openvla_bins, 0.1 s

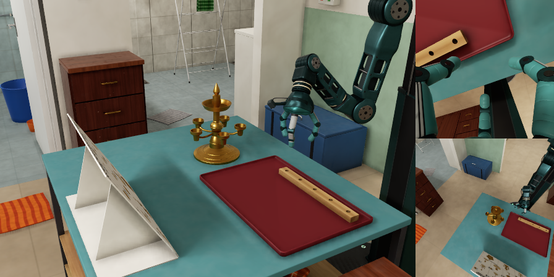R 295 -3 1411, 0 92 39, 45 -35 82, 83, tips 0 -50 152, 43 25 152, -43 25 152. Base. Camera 677, -1 -92 -40

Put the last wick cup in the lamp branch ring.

140 139 116 128 114 122 144 128 128 128 128 128 128 128 128 128 128 128 128
